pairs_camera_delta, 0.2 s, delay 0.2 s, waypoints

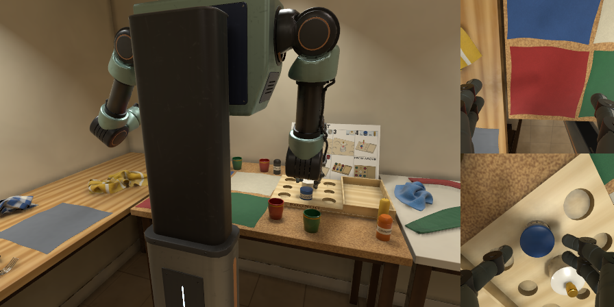R 309 113 1074, -1 96 29, -60 -24 76, 60, tips 0 -39 146, 12 38 147, -12 38 147. L -245 -39 1194, 3 96 28, 94 7 -34, 126, tips 0 75 145, 12 -74 147, -12 -74 147. Base. Camera 510, -2 -96 -28

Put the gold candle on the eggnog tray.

R: position x=+25 y=-8 z=-27 grip=-9 thumb thumb_x=+0 thumb_y=+7 thumb_z=+0 index index_x=+0 index_y=-5 index_z=+0 middle middle_x=+0 middle_y=-6 middle_z=+0 | L: position x=+0 y=+0 z=+0 rotation rx=+0.1 ry=+0.0 rz=+0.0 | base forward=+0 left=+0 turn_left=+0.0
